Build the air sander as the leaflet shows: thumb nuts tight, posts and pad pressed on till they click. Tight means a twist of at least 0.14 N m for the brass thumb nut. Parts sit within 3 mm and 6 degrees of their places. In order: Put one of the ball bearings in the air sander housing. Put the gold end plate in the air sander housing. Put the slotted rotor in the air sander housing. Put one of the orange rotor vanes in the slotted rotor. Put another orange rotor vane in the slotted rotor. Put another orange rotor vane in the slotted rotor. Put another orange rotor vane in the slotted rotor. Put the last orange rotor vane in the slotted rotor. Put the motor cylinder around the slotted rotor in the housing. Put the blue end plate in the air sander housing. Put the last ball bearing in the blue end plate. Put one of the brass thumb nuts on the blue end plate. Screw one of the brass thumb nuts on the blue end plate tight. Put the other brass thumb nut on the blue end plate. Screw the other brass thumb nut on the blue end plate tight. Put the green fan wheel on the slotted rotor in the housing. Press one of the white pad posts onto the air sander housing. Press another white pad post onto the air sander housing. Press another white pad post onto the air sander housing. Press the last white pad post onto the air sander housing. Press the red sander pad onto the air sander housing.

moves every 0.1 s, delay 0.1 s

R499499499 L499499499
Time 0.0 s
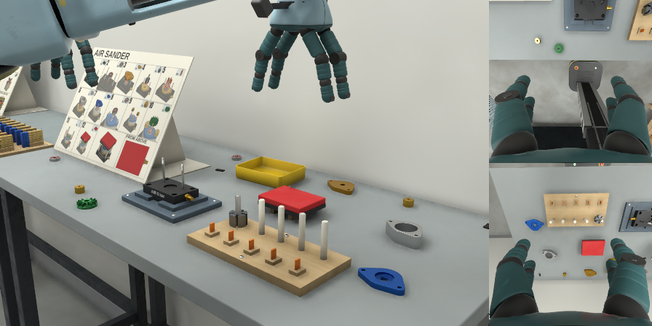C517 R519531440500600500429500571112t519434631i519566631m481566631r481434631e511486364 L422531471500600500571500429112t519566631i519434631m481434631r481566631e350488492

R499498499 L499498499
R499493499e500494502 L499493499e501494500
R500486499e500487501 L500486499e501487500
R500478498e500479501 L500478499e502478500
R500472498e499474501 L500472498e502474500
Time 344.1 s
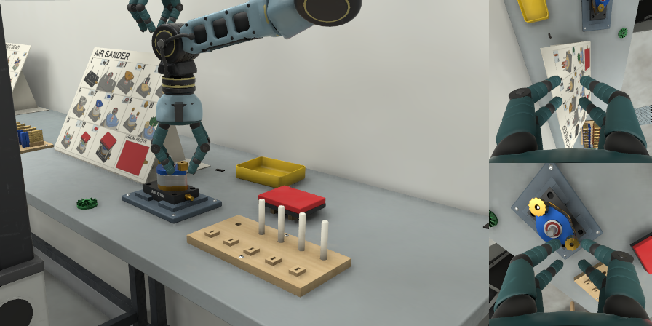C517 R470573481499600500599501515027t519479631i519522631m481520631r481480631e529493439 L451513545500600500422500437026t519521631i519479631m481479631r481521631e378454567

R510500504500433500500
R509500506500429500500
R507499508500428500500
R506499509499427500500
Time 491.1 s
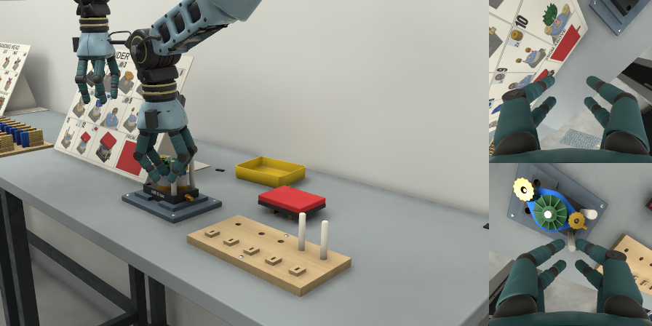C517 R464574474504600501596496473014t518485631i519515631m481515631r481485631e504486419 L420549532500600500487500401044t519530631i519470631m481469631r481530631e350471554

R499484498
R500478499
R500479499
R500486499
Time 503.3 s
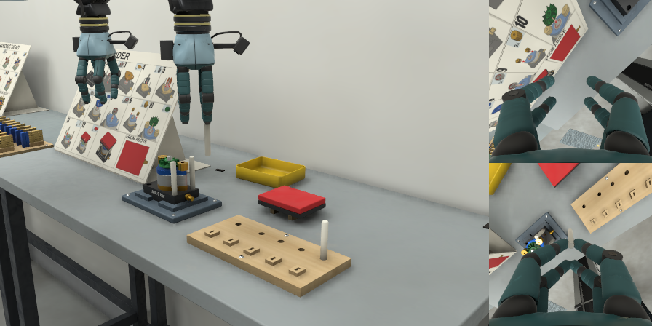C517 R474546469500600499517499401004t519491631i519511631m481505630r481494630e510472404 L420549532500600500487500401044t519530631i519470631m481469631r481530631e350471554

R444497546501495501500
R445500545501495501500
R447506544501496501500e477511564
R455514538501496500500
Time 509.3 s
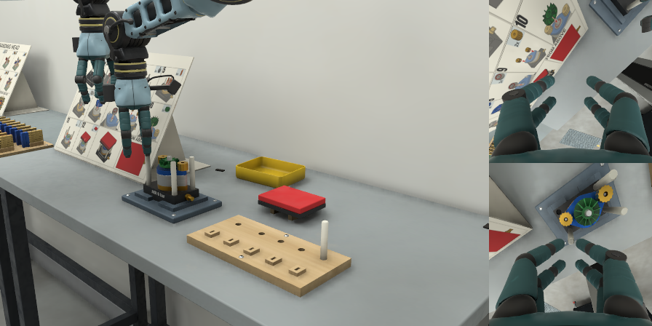C517 R447567492501600498525498403015t519484631i519516631m481515631r481484631e494487439 L420549532500600500487500401044t519530631i519470631m481469631r481530631e350471554

Rt500505500i500495500m500494500r500505500
hold
Rt500505500i500495500m500494500
Rt500505500i500495500m500494500r500505500
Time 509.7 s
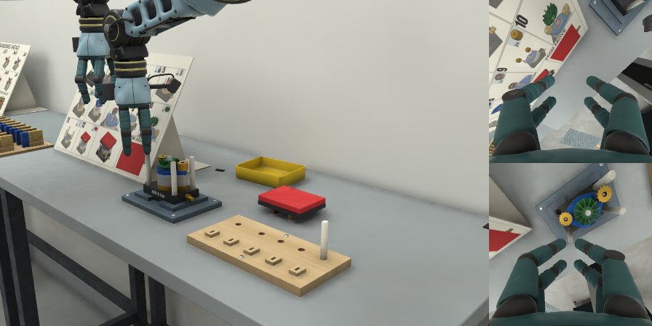C517 R447567492501600498525498403008t519488631i519512631m481511631r481488631e494487439 L420549532500600500487500401044t519530631i519470631m481469631r481530631e350471554

Rt500505500i500495500m500494500r500505500
Rt500505500i500495500
Rt500504500i500495500r500505500
R500501499t500504498i500493497m500493496r500506497
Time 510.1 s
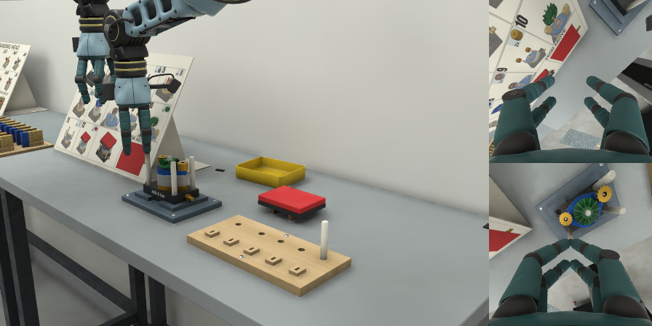C517 R447567492501600498525498403000t519493631i519507632m481506632r481492631e494487439 L420549532500600500487500401044t519530631i519470631m481469631r481530631e350471554

R500503499t500507497i500489495m500488495r500511496
R500504499t500504498i500493497m500493497r500506497
R499505499r500506498
R499506498t500508496i500488494m500487493r500513494
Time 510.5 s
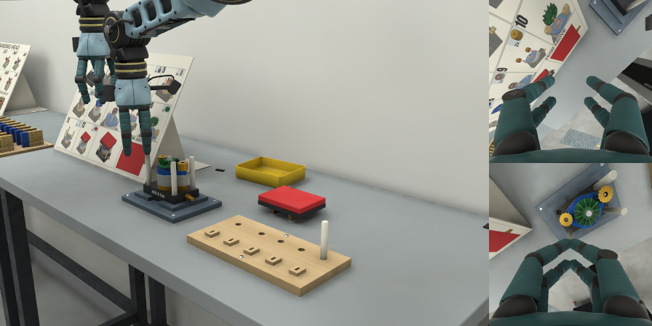C517 R447568492501600498525498403000t519494631i519506631m481505631r481493631e494488439 L420549532500600500487500401044t519530631i519470631m481469631r481530631e350471554

R500507498t500519490i500473483m500472482r500528483
R500508498t500528481i500462469m500461467r500539468
R501509498t500528481i500462468m500461466r500539467
Rm500460466
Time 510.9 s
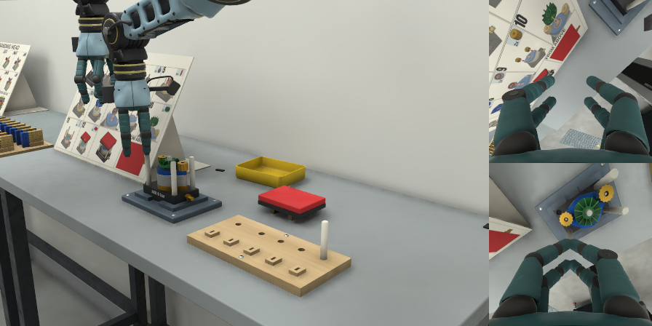C517 R447568492502600498525498403000t519495630i519504630m481504631r481495631e494488439 L420549532500600500487500401044t519530631i519470631m481469631r481530631e350471554

hold
R500508499499500501500
hold
hold
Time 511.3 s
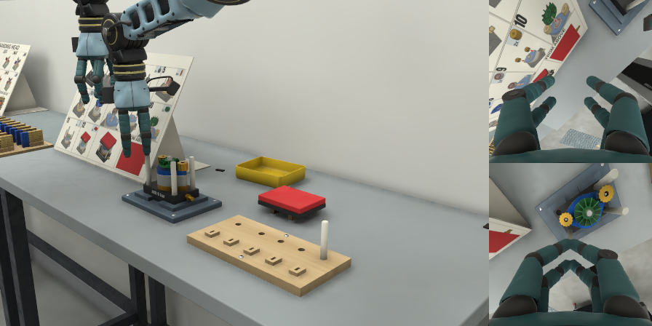C517 R447568492503600498525498403000t519495630i519504630m481504631r481494631e493488440 L420549532500600500487500401044t519530631i519470631m481469631r481530631e351471554

hold
R500502498499500502500
R501498497499500503500
R501494498
R500491498
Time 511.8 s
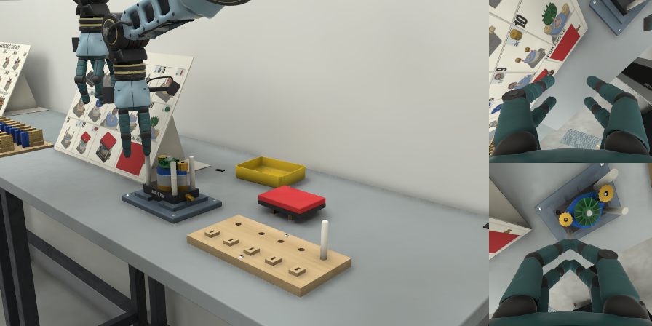C517 R447568492502600497525497403000t519495630i519505630m481504631r481494631e494488439 L420549532500600500487500401044t519530631i519470631m481469631r481530631e350471554

hold
Rm500461466
hold
R500499499
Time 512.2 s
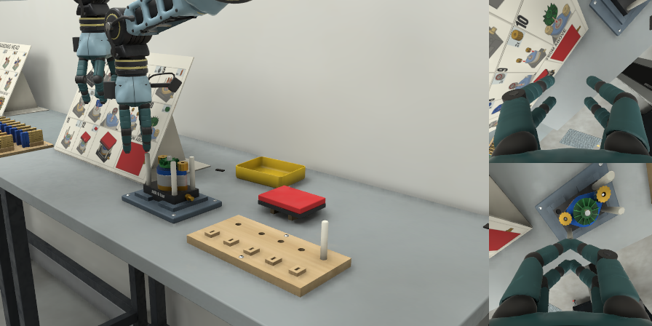C517 R447566492500600497525497403000t519495630i519505630m481504631r481495631e495487439 L420549532500600500487500401044t519530631i519470631m481469631r481530631e350471554

hold
hold
Rt500524484i500465472m500465471r500535472
Rt500510493i500481487m500481486r500519487
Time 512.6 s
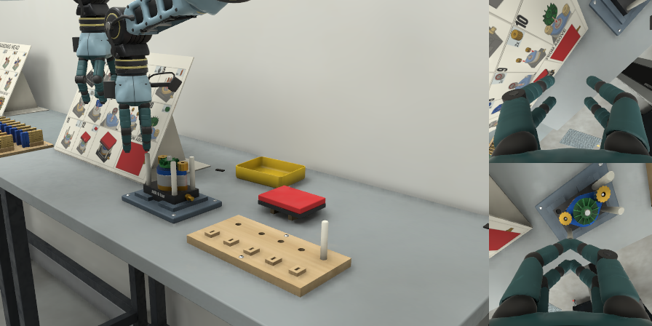C517 R447566492500600497525497403000t519495630i519505630m481504631r481494631e495487439 L420549532500600500487500401044t519530631i519470631m481469631r481530631e350471554

Rt500494500i500504499m500504498r500497498
Rt500487501i500513501m500514500r500488500
Rm500513501
hold
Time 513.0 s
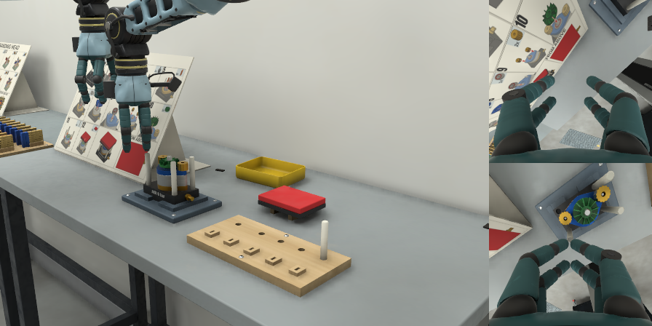C517 R447566492500600497525497403012t519485631i519513631m481513630r481487630e495487439 L420549532500600500487500401044t519530631i519470631m481469631r481530631e350471554

Rt500498501i500504501m500504501r500496501
Ri500501500
Rt500501500r500500501
Rm500499500r500501500
hold
Ri500499500
Rt500501500m500499500r500501500
Rr500501500
R500498498t499500500i500501500m500501500r500500501 L500498498
R500493498500501500500t500499500i500501500m500501500r500499500 L500491498
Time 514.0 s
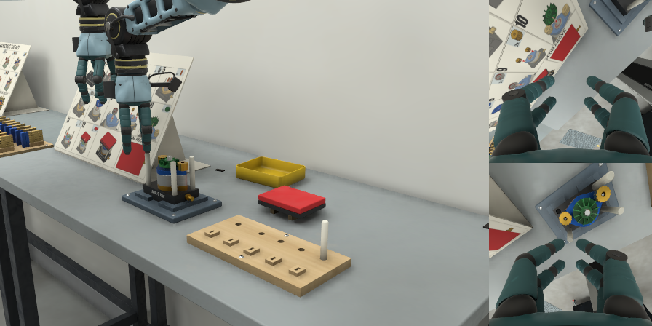C517 R447566492500600497525497403016t519484631i519516631m481516631r481484631e495487439 L420549532500600500487500401044t519530631i519470631m481469631r481530631e350471554

R502485497500502500500 L500480498
R508477493500505500500 L500465499
R516472486500508500500 L500452498
R529473475500514500500 L500441498
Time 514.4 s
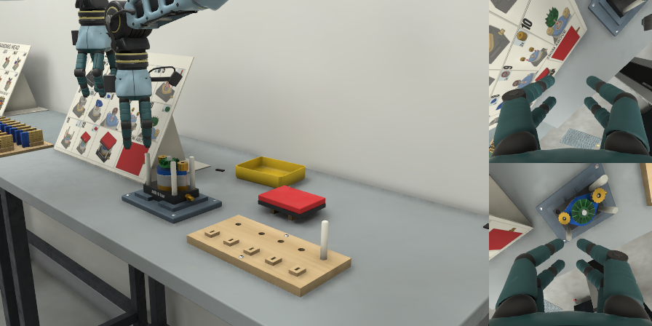C517 R448561491500600497522497402018t519483631i519517631m481517631r481483631e497484436 L420542532501600500487500401044t519530631i519470631m481469631r481530631e349468554

R541478465500519500500 L500435497
R552485457500526500500 L500439497
R560492451500530500500e524484430 L500447498
R564497448500535500500r500501500 L500460498
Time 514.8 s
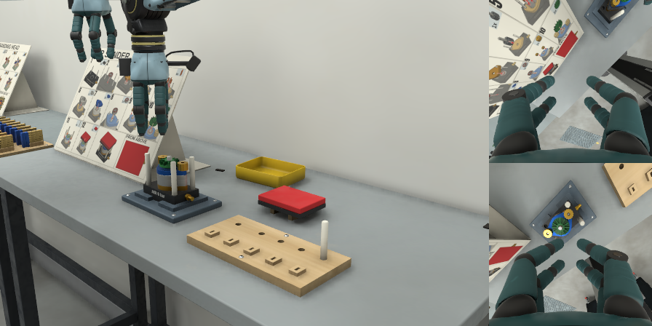C517 R461554481499600498500498400018t519483631i519517631m481517631r481483631e506479419 L420522532501600500487500401044t519530631i519470631m481469631r481530631e347462554

R565500446500537500500 L500471498
R564502446500540500500 L499483499500500501500
R564502446500540499500
R564502447500541499500
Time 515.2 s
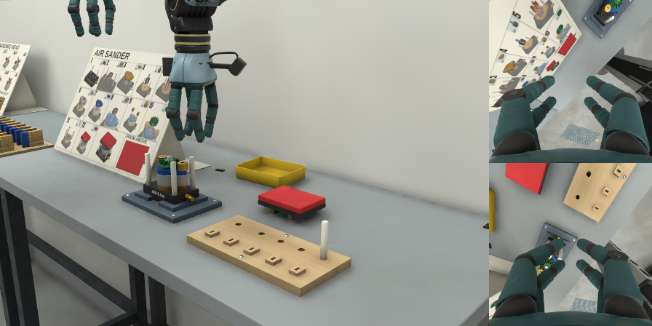C517 R482554464498600499459499409018t519483631i519517631m481517631r481484631e508475393 L420513532501600500487500401044t519530631i519470631m481469631r481530631e347459554

R564501447499540499500
R564502447499539499500
R564503447499537499500 L499500499
R561507449500534499500
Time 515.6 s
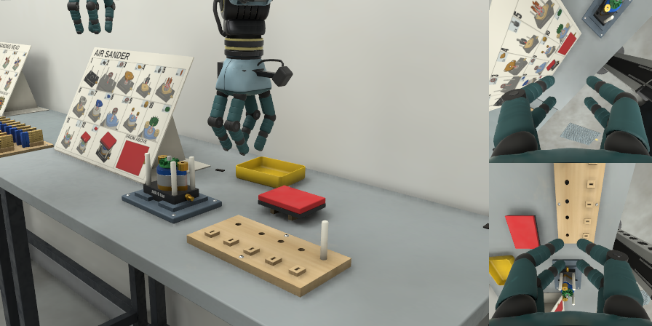C517 R504555447498600500423499436018t519483631i519517631m481517631r481484631e503471374 L420513532500600500487500401044t519530631i519470631m481469631r481530631e347459554

R557512453500530499500
R548520460500524499500
R538526469499519499500
R524530479499513498500
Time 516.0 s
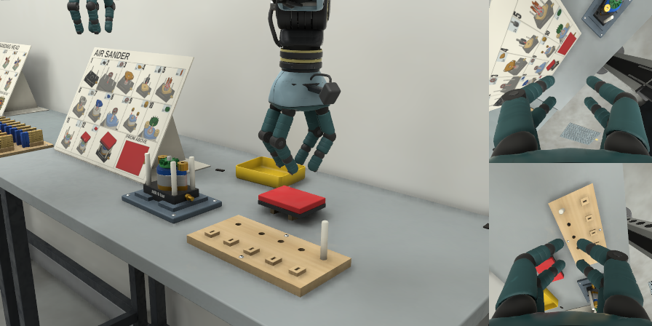C517 R522559432498600501407499464018t519483631i519517631m481517631r481484631e500469368 L420513532500600500487500401044t519530631i519470631m481469631r481530631e347459555

R512530489499509499500
R504525495500505499500
R500517499e504504508
R499510499e503501506
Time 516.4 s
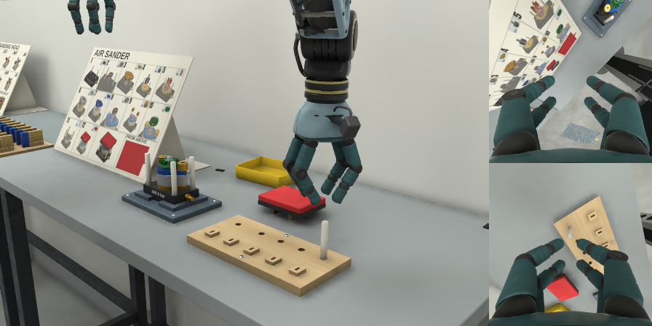C517 R527569428499600500403499474018t519483631i519517631m481517631r481484631e501472370 L420513532500600500487500401044t519530631i519470631m481469631r481530631e347459555

R499504500500500499500
hold
hold
hold
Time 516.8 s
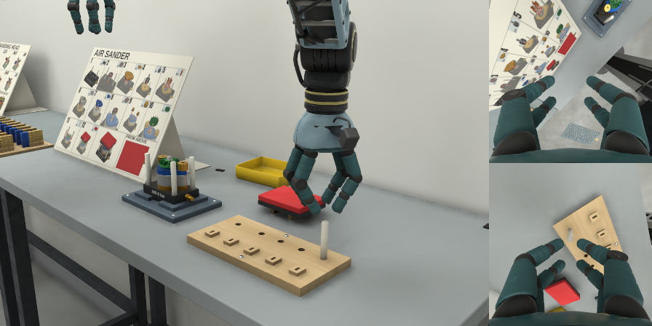C517 R527571428500600500403500474018t519483631i519517631m481517631r481484631e502472371 L420513532500600500487500401044t519530631i519470631m481469631r481530631e347459555

hold
R498499500
R498498501
hold
R498499501
hold
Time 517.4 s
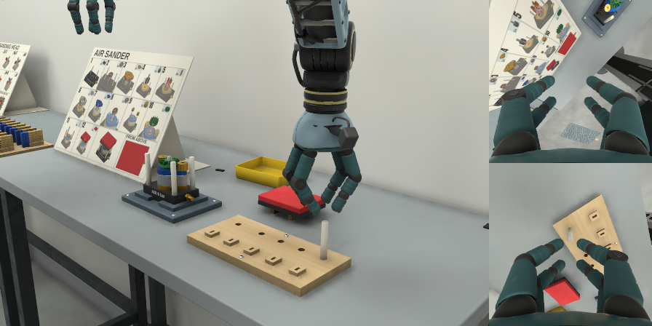C517 R527571429500600500403500474018t519483631i519517631m481517631r481484631e502472371 L420513532500600500487500401044t519530631i519470631m481469631r481530631e347459555

hold
hold
R499499499
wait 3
R499508500
R499517501
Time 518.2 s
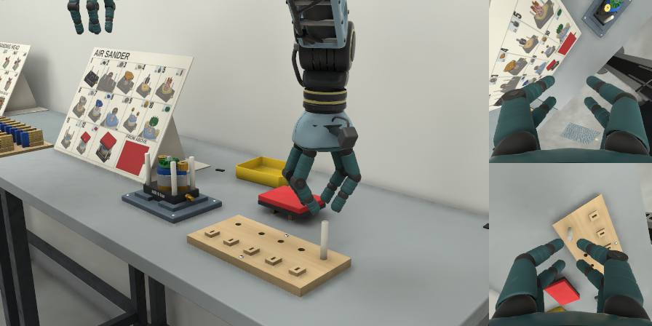C517 R527571429500600500403500474018t519483631i519517631m481517631r481484631e502472371 L420513532500600500487500401044t519530631i519470631m481469631r481530631e347459555

R499521501
R499519500
hold
R499505499
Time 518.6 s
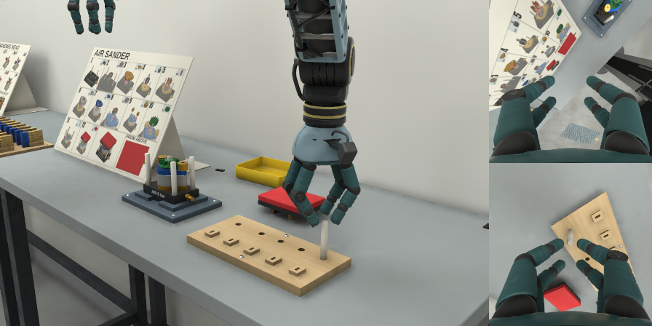C517 R527577429499600500403499474018t519483631i519517631m481517631r481484631e503474374 L420513532500600500487500401044t519530631i519470631m481469631r481530631e347459555

hold
Rt500505500i500495500m500495500r500505500
hold
R499500500t500505500i500495500m500495500r500505500
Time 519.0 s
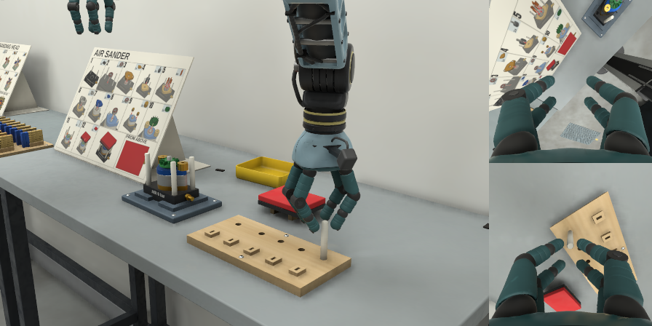C517 R527578429500600500403500474014t519485631i519515631m481515631r481486631e503475374 L420513532500600500487500401044t519530631i519470631m481469631r481530631e347459555

Rt500505500i500495500m500494500r500505500
Rt500505500i500495500m500495500r500505500
Rt499500500i500500499m500495500r500505500
Rm500494500r500505500
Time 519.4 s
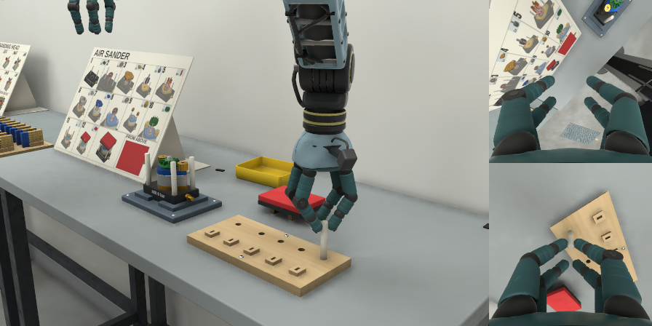C517 R527578429500600500403500474007t519489632i519512632m481509631r481491631e503475374 L420513532500600500487500401044t519530631i519470631m481469631r481530631e347459555

Rt500505498i500493497m500495498r500504498
Rt500509496i500487495m500491495r500509495
Rt500512495i500483493m500487492r500513492
hold
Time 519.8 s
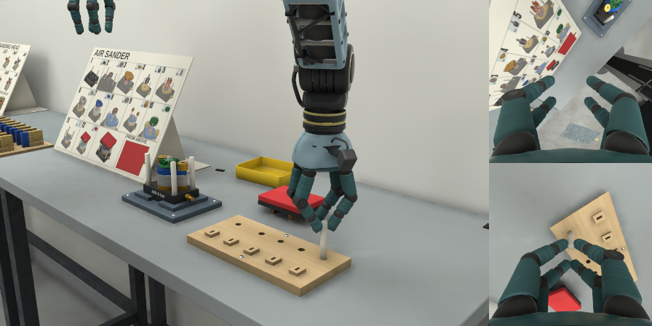C517 R527578429500600500403500474005t518490631i519511631m481506631r481494630e503475374 L420513532500600500487500401044t519530631i519470631m481469631r481530631e347459555

Rt500510496r500512494
hold
hold
R499492500
R499483500
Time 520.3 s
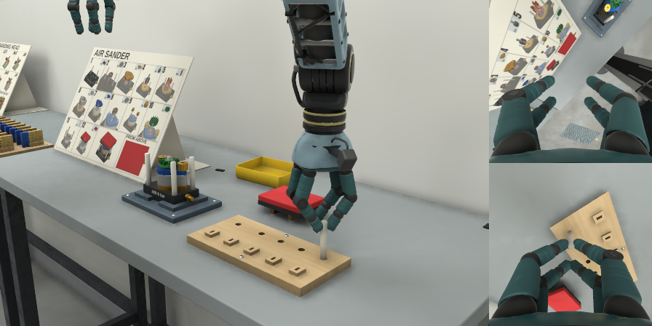C517 R527578429500600500403500474005t518491631i519511631m481506630r481494630e503475374 L420513532500600500487500401044t519530631i519470631m481469631r481530631e347459555

R498469501
R496458503500501499500
R490448509500502500500
R483443517500502500500
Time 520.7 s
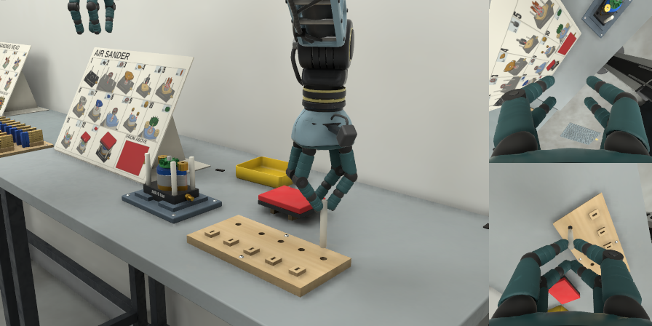C517 R526566430500600500403501475005t518491631i519511631m481506630r481494630e501470369 L420513532500600500487500401044t519530631i519470631m481469631r481530631e347459555

R474447529500503500500
R466455539500503500500
R459468547500503501500
R455479552500504501500e517503535
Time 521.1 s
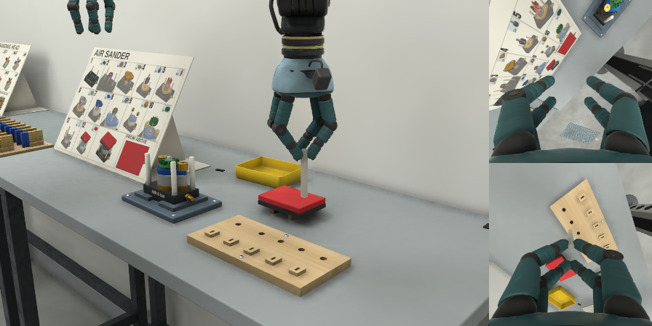C517 R517550441501600501402501478005t518491631i519511631m481506630r481494630e502468370 L420513532500600500487500401044t519530631i519470631m481469631r481530631e347459555

R453488554500504501500
R453492555500504500500i499484494
R452494555500504500500i499484494
R452495555500504500500i499484493
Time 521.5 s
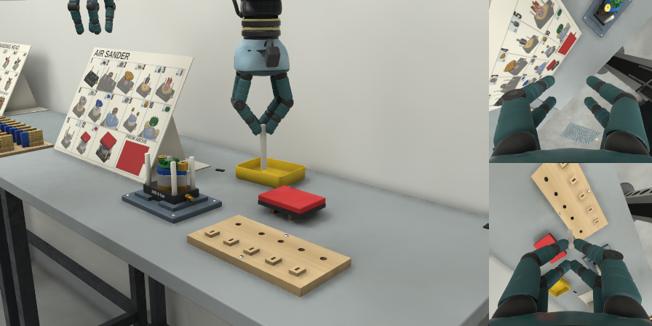C517 R502547459501600500402501483005t518490631i519511631m481506630r481494630e508471385 L420513532500600500487500401044t519530631i519470631m481469631r481530631e347459555

R451496555500504500500i499484493
R451496555501504501500i499484493
R451496555501504501500i498484493e498509565
R452496554501504501500i498484493e493507565
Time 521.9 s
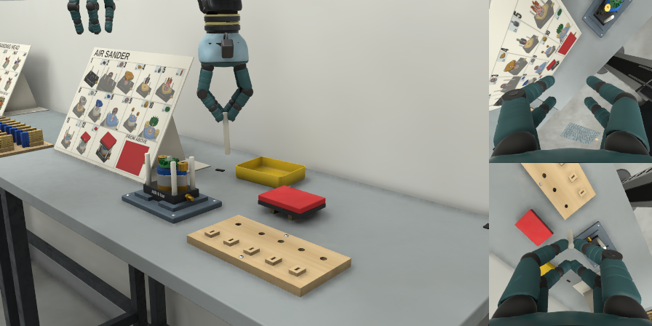C517 R486546477500600500401500487004t518490631i519511631m481506630r481494630e509475406 L420513532500600500487500401044t519530631i519470631m481469631r481530631e347459555

R452496554501504500500i498484493
R453497554501504500500i498484493
R453501554501503500500i498484493
R455507551501503500500i498484493
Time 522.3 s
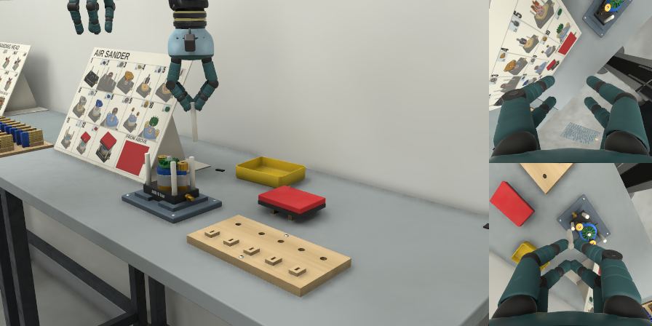C517 R471545495500600499400500492004t518490631i519511631m481506630r481494630e504477428 L420513532500600500487500401044t519530631i519470631m481469631r481530631e347459555

R461515544t501510496i498484493
R469524534501502500500i498484493
R481534522i498484493
R490541511i498484493
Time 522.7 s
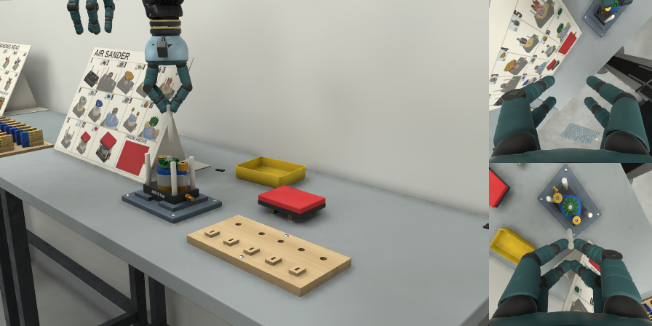C517 R460552508500600499400500494004t519490631i519511631m481506630r481494630e495482442 L420513532500600500487500401044t519530631i519470631m481469631r481530631e347459555

R497542503i498484493
R500538499i498484493
R502529497i498484493
R502520498i498484493
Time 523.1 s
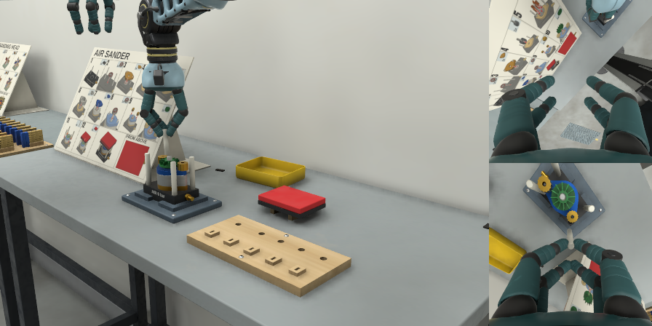C517 R459565509500600499400500494004t519490631i519511631m481506630r481494630e491488444 L420513532500600500487500401044t519530631i519470631m481469631r481530631e347459555

Ri498484493
Ri498484493
R500501498i498484493
Ri498484493
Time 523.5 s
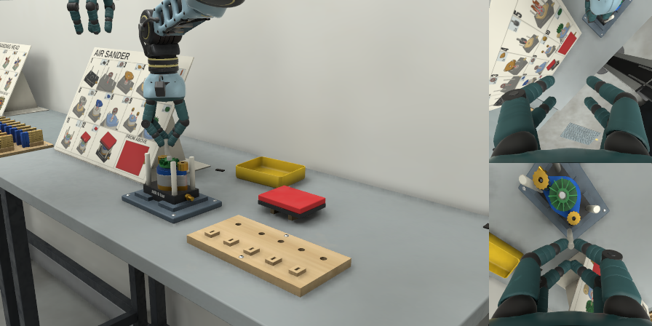C517 R459567509500600500400500494004t519490631i519511631m481506630r481494630e490489443 L420513532500600500487500401044t519530631i519470631m481469631r481530631e347459554

R500500498i498484493
Ri498484493
Ri498484493
Ri498484493
R501500498i498484493
R501500497i498484493
Ri498484493
Ri498484493
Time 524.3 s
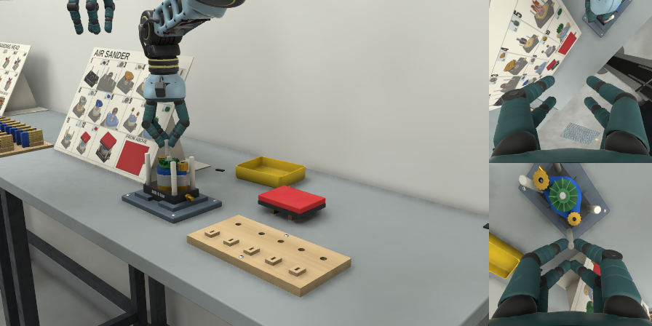C517 R459568509500600500400500494004t519490631i519511631m481506630r481494630e490489443 L420513532500600500487500401044t519530631i519470631m481469631r481530631e347459555

Ri498484493
Ri498484493
Ri498484493
Ri498484493
Ri498484493
Ri498484493
Ri498484493
Ri498484493
Ri498484493
Ri498484493
Ri499484493
Ri499484493
R500500495501500501500i499484492
R500500492501500503500i499484492
R500501489501500504500i499484492
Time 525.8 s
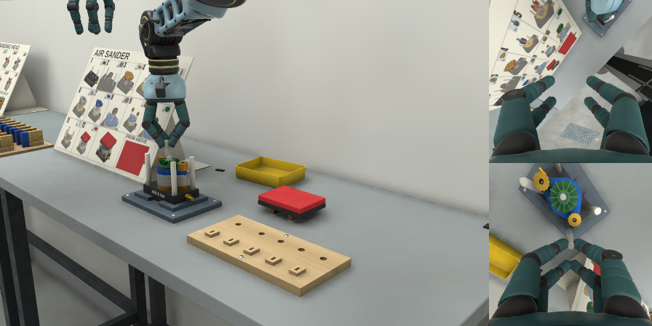C517 R459568509500600500400500494004t519490631i519511631m481506630r481494630e491489442 L420513532500600500487500401044t519530631i519470631m481469631r481530631e347459555

R500501488501500504500i499484493
R499501491501500503500i499484493
Ri499484493
Ri499484493
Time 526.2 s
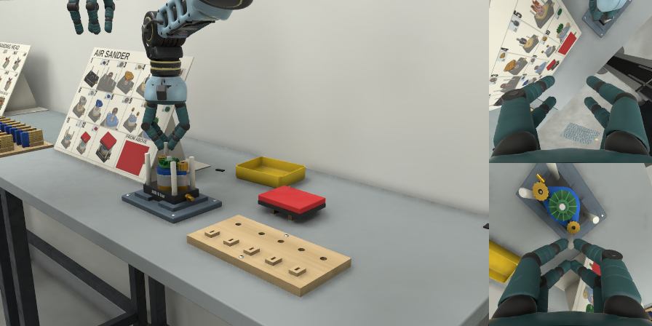C517 R459568506496600501400496494004t519490631i519511631m481506630r481494630e493490439 L420513532500600500487500401044t519530631i519470631m481469631r481530631e347459554

hold
hold
R501501498
R501503498500500501500
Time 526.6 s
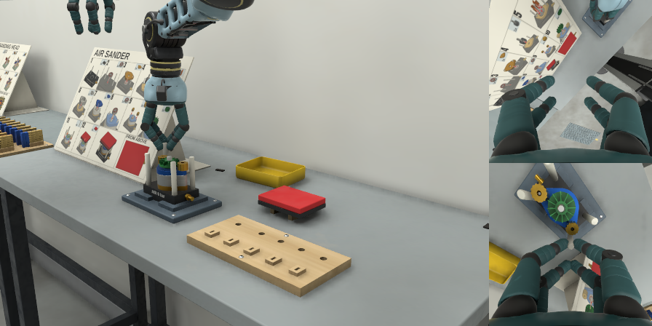C517 R459568506495600501400495494004t519490631i519511631m481506630r481494630e493490439 L420513532500600500487500401044t519530631i519470631m481469631r481530631e347459555

R501505498
R500505499
R500505499
R500505499
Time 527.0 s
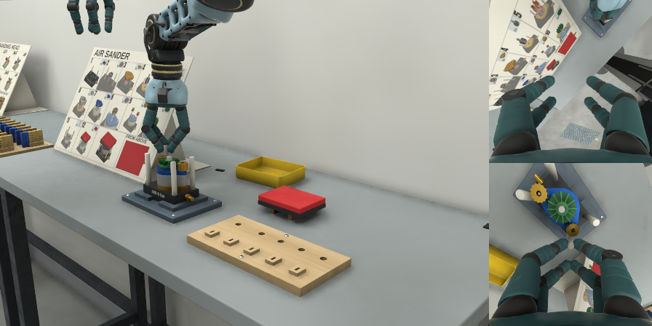C517 R459570506494600501400494494004t519490631i519511631m481506630r481494630e493491439 L420513532500600500487500401044t519530631i519470631m481469631r481530631e347459555

R500504499
R499503498
hold
hold
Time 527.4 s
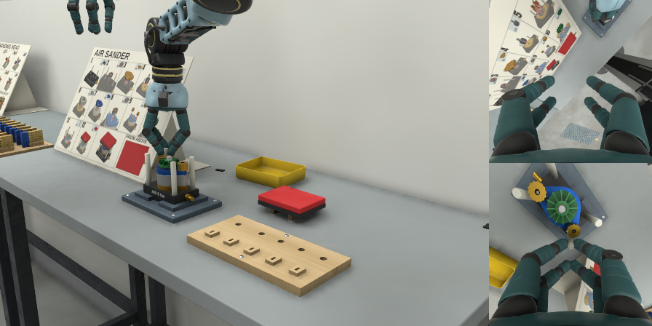C517 R459571506494600501400495494004t519490631i519511631m481506630r481494630e492491439 L420513532500600500487500401044t519530631i519470631m481469631r481530631e347459555

R500499499
hold
hold
hold
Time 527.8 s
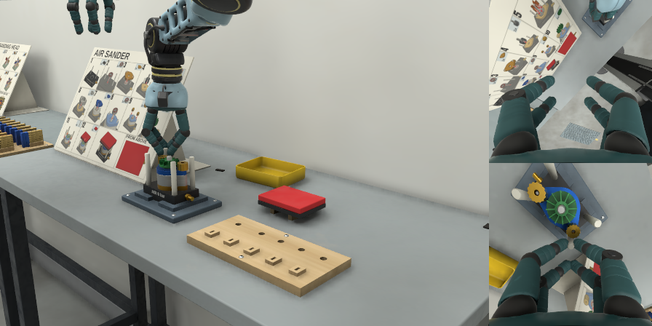C517 R459571506494600501400495494004t519490631i519511631m481506630r481494630e492491439 L420513532500600500487500401044t519530631i519470631m481469631r481530631e347459555

hold
hold
Rt500506498i499489496m500492497r500508497
Rt500501499i500497499m500498499r500502499
Rt500498500i500502500m500502500r500499500
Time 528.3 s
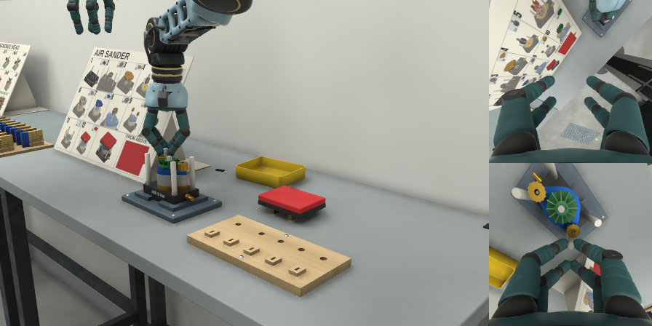C517 R459571506494600501400495494005t519490631i519511631m481506630r481494630e492491439 L420513532500600500487500401044t519530631i519470631m481469631r481530631e347459555

Rt500497500i500504500m500504500r500496500
Rt500496500i500505500m500505500r500495500
hold
Ri500501500m500505500r500495500
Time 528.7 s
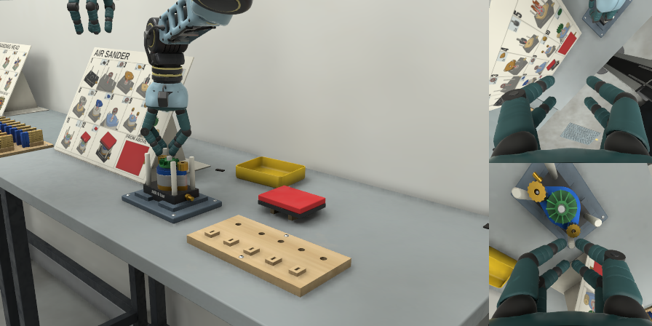C517 R459571506494600501400495494014t519486631i519516631m481511630r481490630e492491439 L420513532500600500487500401044t519530631i519470631m481469631r481530631e347459555

Rr500496500
R500498498m500503501r500496501
R500495499m500502501
R500490499
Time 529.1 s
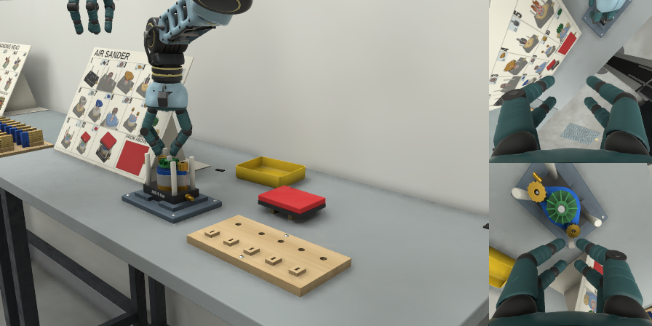C517 R459571506494600501400495494015t519485631i519516631m481514631r481485631e493491439 L420513532500600500487500401044t519530631i519470631m481469631r481530631e347459555

R500488500m500501500
R500488499
R500492499t499499500
hold
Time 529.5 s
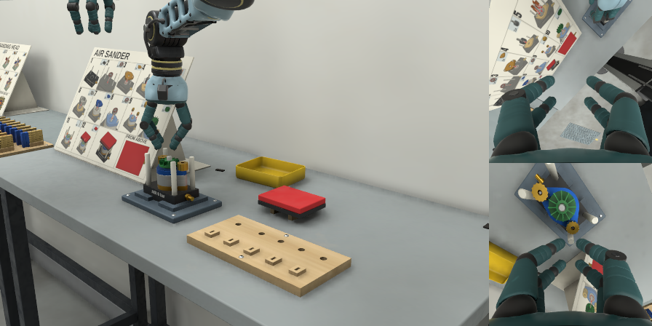C517 R459567506495600501400495494015t519485631i519516631m481515631r481485631e493489439 L420513532500600500487500401044t519530631i519470631m481469631r481530631e347459555

hold
Rt500505500i500494500m500495500r500505500
hold
Rt500505500i500494500m500495500r500506500
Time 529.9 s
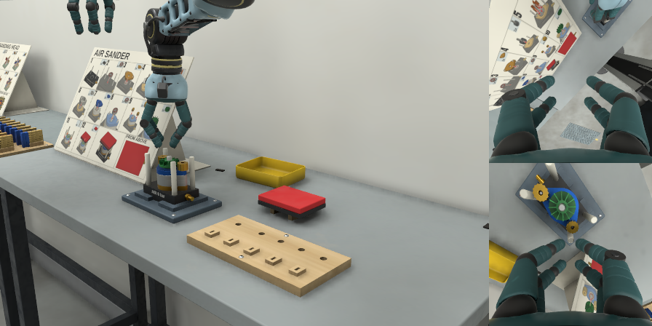C517 R459567506494600501400495494008t518488631i519512632m481512631r481488631e493489439 L420513532500600500487500401044t519530631i519470631m481469631r481530631e347459555

Rt500505500i500494500m500495500r500506500
Rt500505500i500494500m500495500r500505500
Rt500505500i500495500m500495500r500505500
Rt500502499i500496498m500497499r500503499
